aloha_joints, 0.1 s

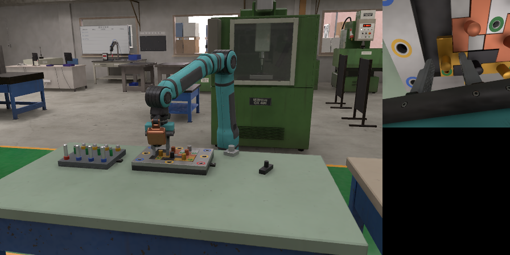R joints 11 3 102 0 74 -30, 672 -115 904, 0 0 -100, -32 95 0, 44. Camera 1772 459 1331, -90 -36 -26, -37 93 -1
[0.188, 0.054, 1.783, 0.005, 1.299, -0.515, 0.40]

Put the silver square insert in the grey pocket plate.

[0.189, 0.052, 1.771, 0.005, 1.314, -0.516, 0.40]
